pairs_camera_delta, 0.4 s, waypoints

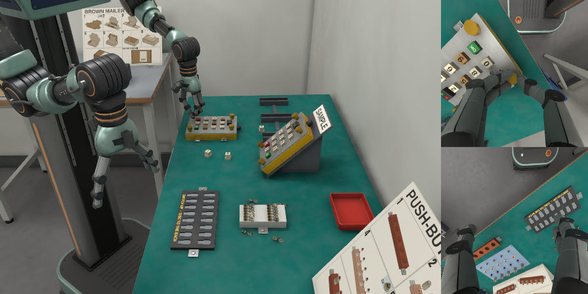R -199 73 791, 4 84 54, 61 -45 66, 126, tips 0 -75 146, 12 74 147, -12 74 147. L -104 -129 1376, 4 84 54, -75 -33 57, 8, tips 0 13 145, 12 -11 147, -12 -12 147. Base. Camera 679, -4 -84 -54

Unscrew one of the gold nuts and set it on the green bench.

R: position x=+0 y=+0 z=+0 rotation rx=+0.0 ry=+0.0 rz=-0.1 | L: position x=+0 y=+1 z=-2 rotation rx=-2.3 ry=-45.1 rz=-29.0 grip=-8 thumb thumb_x=+0 thumb_y=-8 thumb_z=-3 index index_x=+0 index_y=+4 index_z=-2 middle middle_x=+0 middle_y=+7 middle_z=-3 | base forward=+0 left=+0 turn_left=+0.0
